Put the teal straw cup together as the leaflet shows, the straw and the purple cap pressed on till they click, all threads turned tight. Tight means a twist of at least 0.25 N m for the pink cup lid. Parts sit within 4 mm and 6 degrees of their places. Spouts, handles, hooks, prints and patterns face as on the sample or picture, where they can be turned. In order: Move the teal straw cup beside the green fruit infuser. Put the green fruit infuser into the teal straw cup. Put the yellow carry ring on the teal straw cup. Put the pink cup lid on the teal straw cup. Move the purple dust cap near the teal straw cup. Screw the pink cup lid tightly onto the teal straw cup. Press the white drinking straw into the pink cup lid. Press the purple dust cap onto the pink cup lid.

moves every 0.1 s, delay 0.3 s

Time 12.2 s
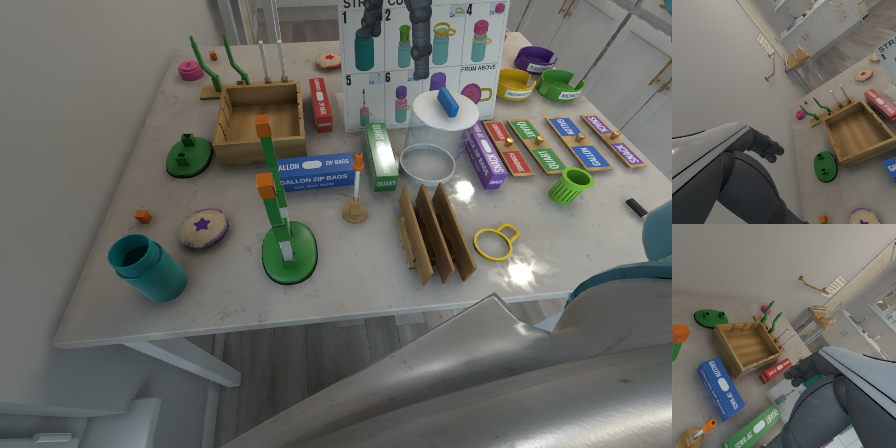C555 R520541353500600500455500589096t515488623i521606624m504606625e596526326 L443512336500600500545500411096t515512623i521394624m504394625e411492262

hold
R500498500 L500498500
R500493499e498498501 L500493499e500501504
R500486499e496494501 L501486499e501499506
R500481499e496489500 L501481499e503493505
R501477500e496485500 L500477499e505489504
R500474500e495484501 L500474500e506486503
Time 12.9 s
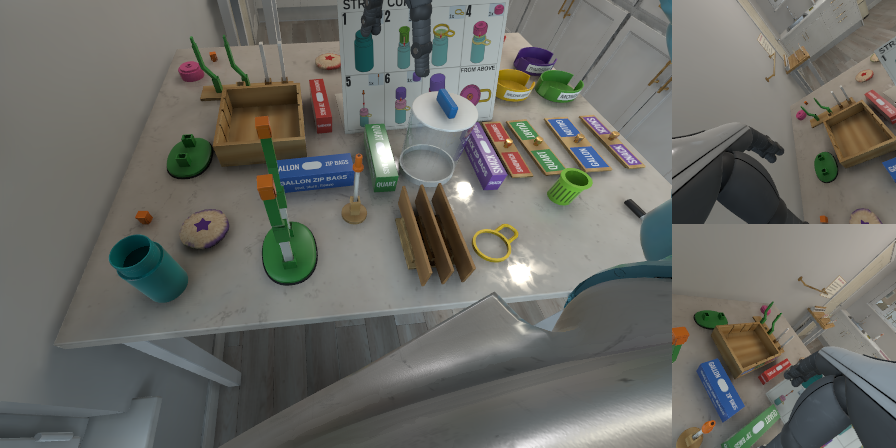C555 R520540353500600500455500589096t515488623i521606624m504606625e595527327 L443511336500600500545500411096t515512623i521394624m504394625e411494263

R500475500e495483500 L500475501e506485503
R500477500e497482499 L500477500e505484502
R500478500e498482499 L500479500e504484501
R500479500e498482499 L500479500e504484501
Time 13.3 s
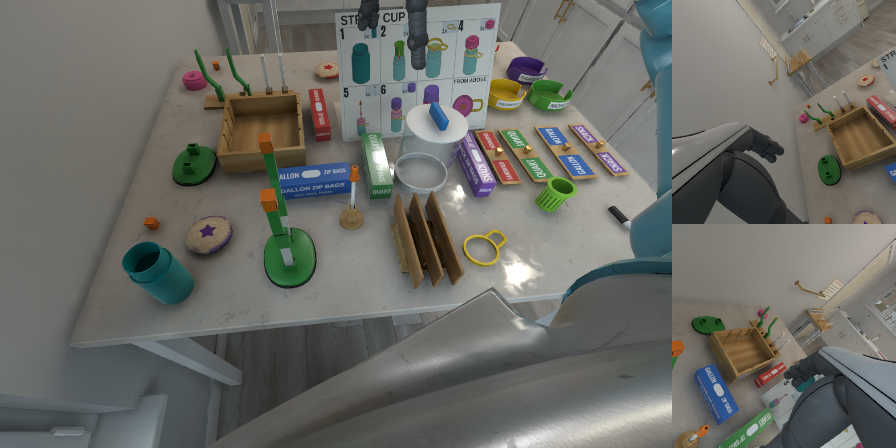C555 R519539355500600500455500589096t515488623i521606624m504606625e592530329 L442510338500600500545500411096t515512623i521394624m504394625e412499267

R500479500e498482499 L500479500e504484501
R500479501e498482499 L500479500e503484501
R500479500e497482499 L500479501e504483501
R499479500e498482499 L500479501e503484501
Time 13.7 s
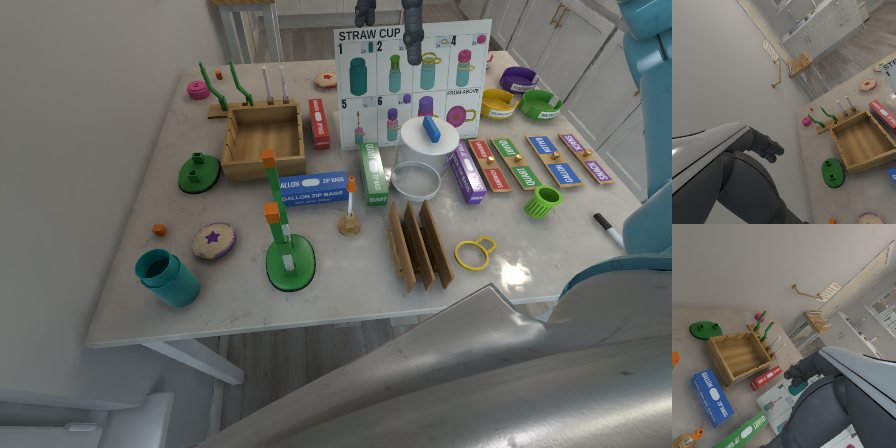C555 R518539357500600500455500589096t515488623i521606624m504606625e590532331 L441510340500600500545500411096t515512623i521394624m504394625e413501269

R499479500e497482500 L500479500e504484502
R500479501e498483500 L500480500e503484502
R500479501e497483500 L500480501e504485502
R500481500e497484500 L499480501e504487503
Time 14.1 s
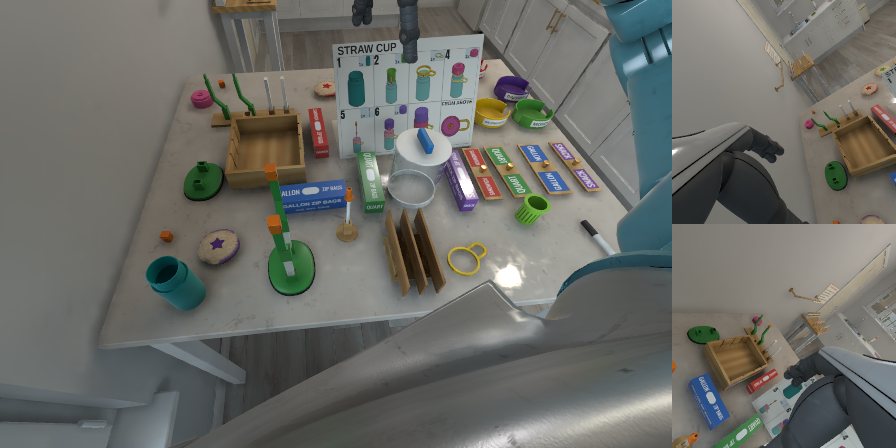C555 R517539359500600500455500589096t515488623i521606624m504606625e588533332 L440510342500600500545500411096t515512623i521394624m504394625e414503272

R500485500e499486499 L499485500e502490503
R500491500e499492499 L500491500e501496504
Re498499500 Le502501504
L500500501
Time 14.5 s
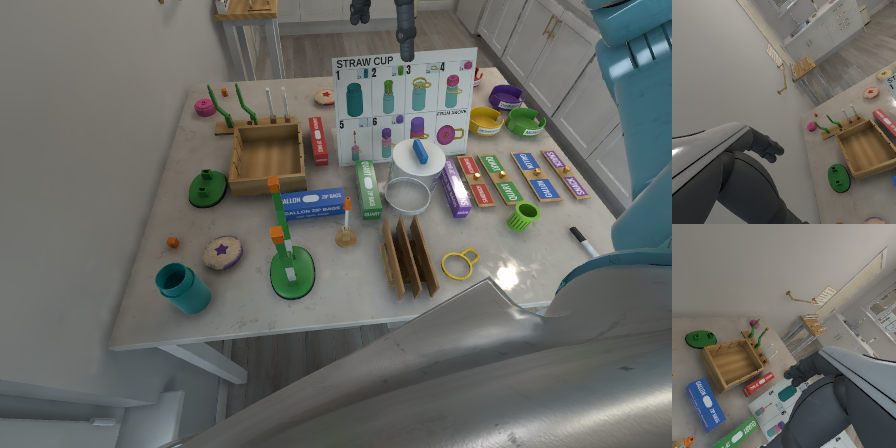C555 R516540360500600500455500589096t515488623i521606624m504606625e586535333 L439511343500600500545500411096t515512623i521394624m504394625e415506274

hold
hold
hold
B500499499
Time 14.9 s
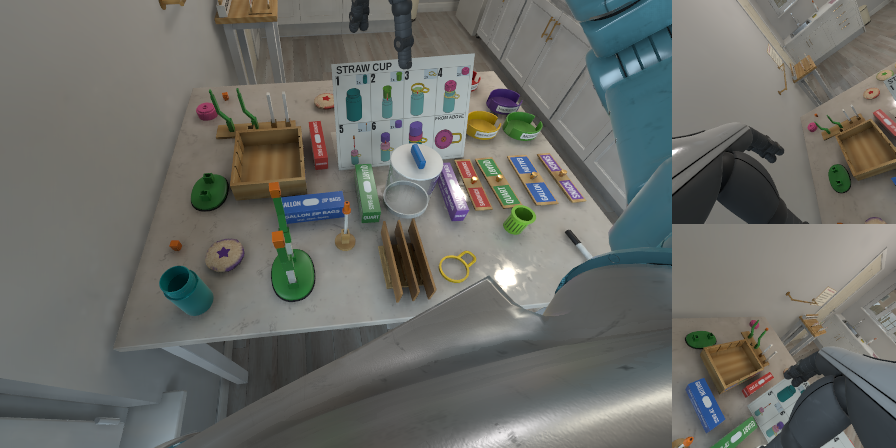C555 R516542360500600500455500589096t515488623i521606624m504606625e586537333 L439513344500600500545500411096t515512623i521394624m504394625e416509275

B498492494
R500500501 B494480487
B490467479
B486457472
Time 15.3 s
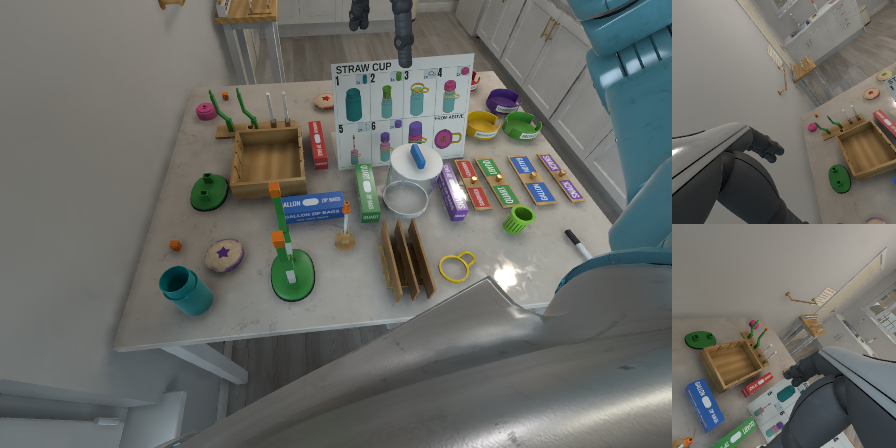C555 R516541360500600500455500589096t515488623i521606624m504606625e585537334 L439513344500600500545500411096t515512623i521394624m504394625e416509275

B484449467
B482444463
B481442461
B481442461
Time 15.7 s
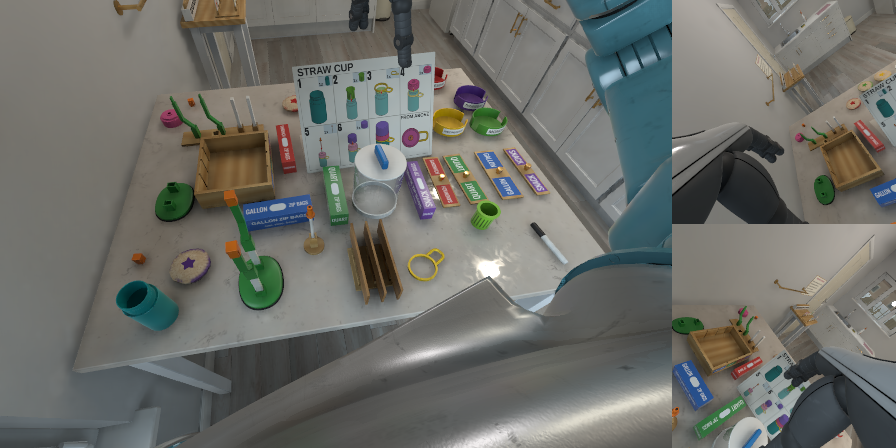C555 R516541360500600500455500589096t515488623i521606624m504606625e581537334 L439513344500600500545500411096t515512623i521394624m504394625e412509273

B482445463
B484450467
B487458472
B490468478
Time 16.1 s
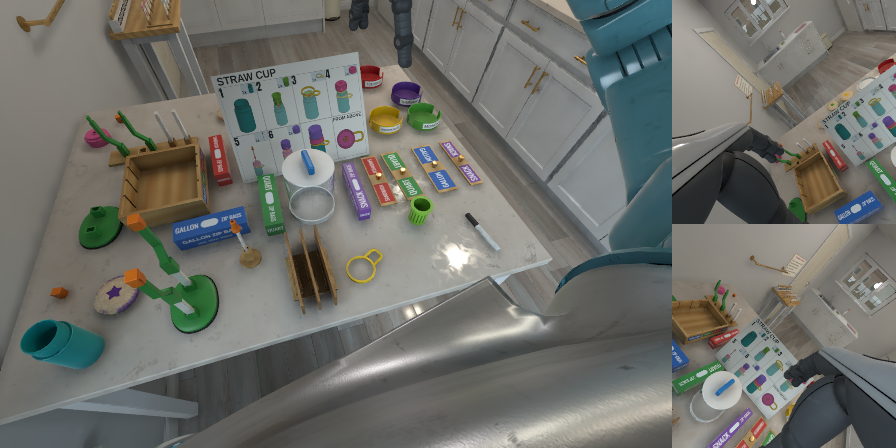C555 R516541360500600500455500589096t515488623i521606624m504606625e580537334 L439512344500600500545500411096t515512623i521394624m504394625e412509273

B493480486
B497492494
hold
hold
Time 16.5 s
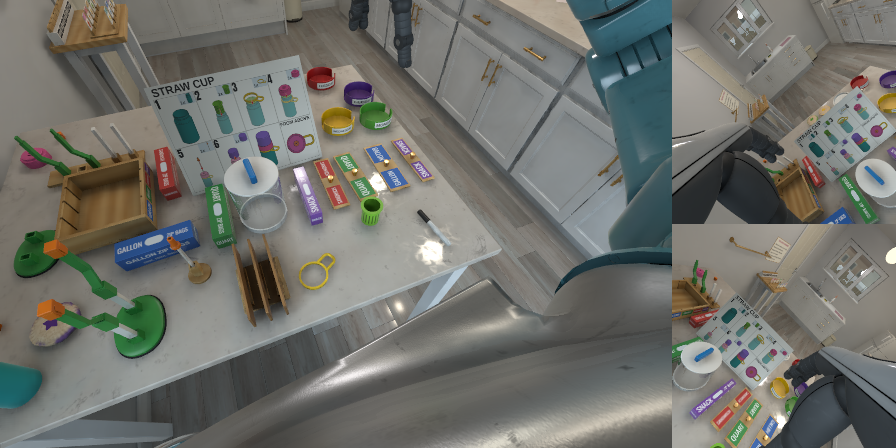C555 R516541360500600500455500589096t515488623i521606624m504606625e583537333 L439512344500600500545500411096t515512623i521394624m504394625e413509274

hold
hold
hold
hold
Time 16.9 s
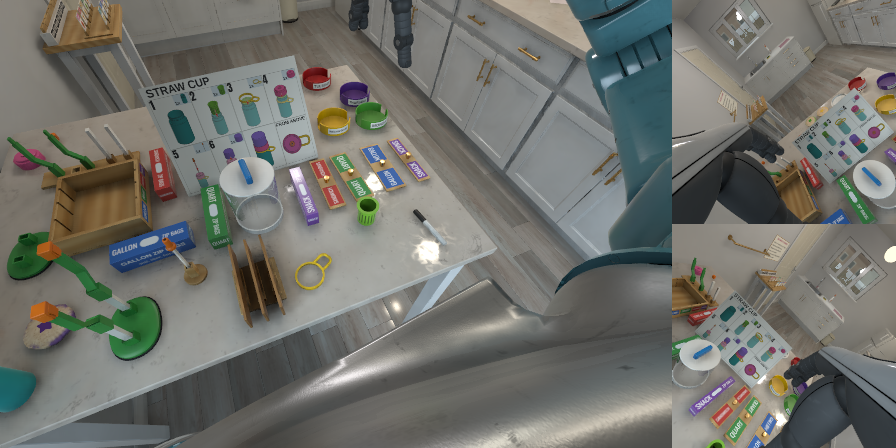C555 R516541360500600500455500589096t515488623i521606624m504606625e586537334 L439513344500600500545500411096t515512623i521394624m504394625e417509275

hold
hold
hold
hold
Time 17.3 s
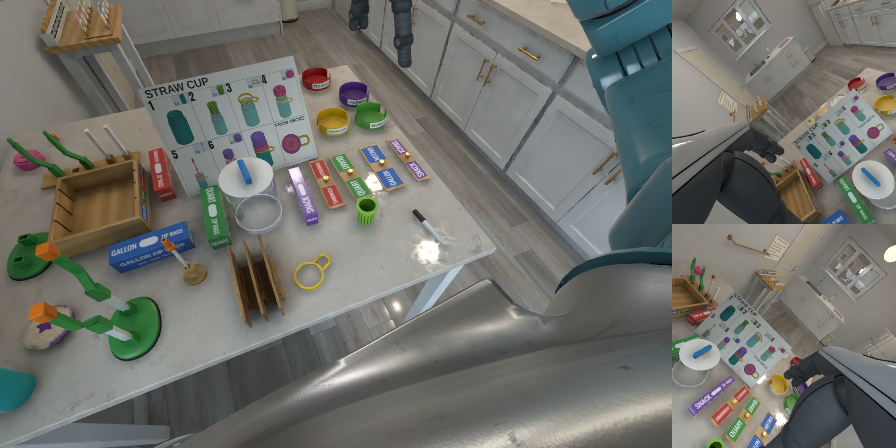C555 R516541360500600500455500589096t515488623i521606624m504606625e585537334 L439512344500600500545500411096t515512623i521394624m504394625e416509275

R500507501500498500500t500504501i500496501m500495500e507499497 L496505497e491502496
R500516503500495500500t500512503i500492502e515500493 L489511492t500488503i500507502m500504501e481505492
R502529505500490500500t500501500i500499500m500498500e521508488 L480521486t500498501i500502501m500502500e467507483
R503540507500486500500t500501500i500499500m500499500e523516485 L474529481500501500500t500490502i500507502m500505500e458508474
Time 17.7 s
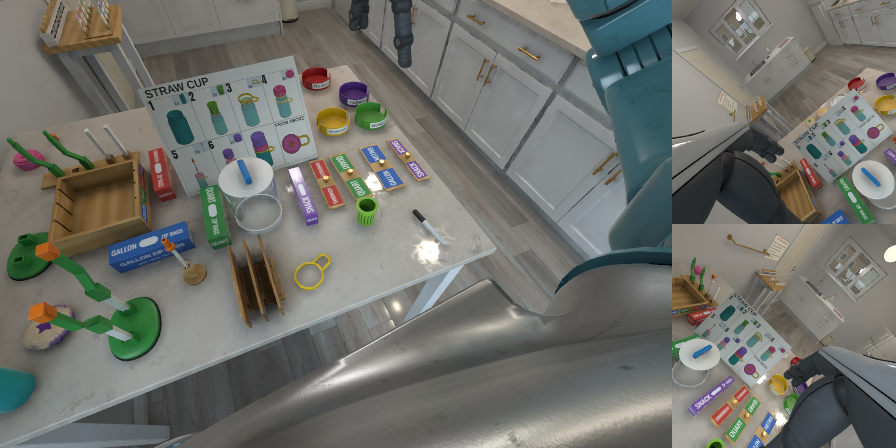C555 R516542360500600500454500589096t515488623i521606624m504606625e585537334 L439513344500600500545500411096t515512623i521394624m504394625e416509275

R504547508500483500500t500497499i500501500m500499500e522520484 L469534477t500503500i500499500m500502500e455509468
R503550508500483500500 L467536476m500501500e459515468
R503550509500483500500 L467537476
R504550509500483500500 L468537476499501499500
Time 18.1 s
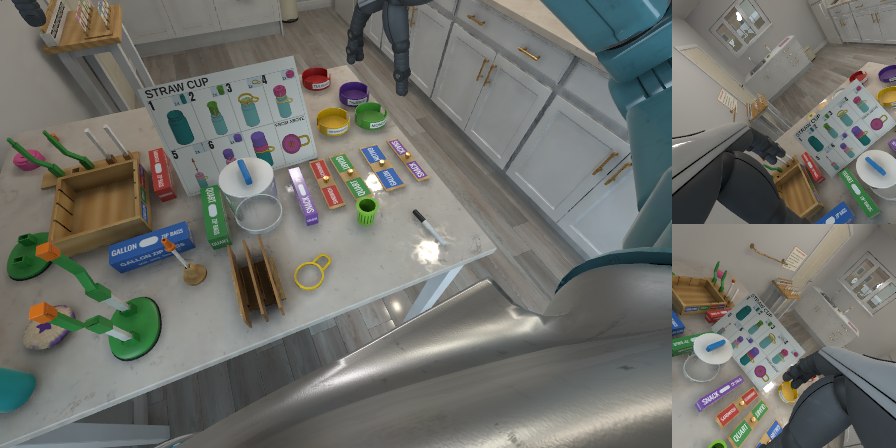C555 R517556363500600500440500580094t515493624i521601625m504602625e593540329 L430523337499600501544501410091t515505625i521399626m504398625e403511268

R504550509500483501500 L468536476
R504550509500483501500 L467536476500501500500
R503550509500482500500 L467536476
R503551509501482500500 L467536476
